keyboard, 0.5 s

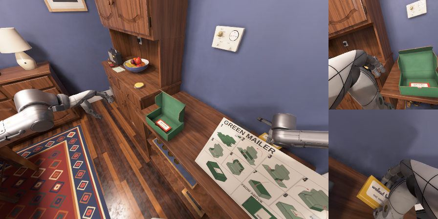R 627 596 399, 5 100 -7, 88 -1 47, 53, tips 13 15 134, 25 84 136, 6 84 136, -12 84 131. L -290 363 427, 47 86 19, -28 34 -90, 75, tips 11 -5 134, 25 -97 135, 6 -96 136, -11 -97 131. Base. Camera 1467, -1 66 75, 100 1 0

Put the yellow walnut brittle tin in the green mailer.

R> a36 r106 w22 q1 x15 thumb -1 0 0
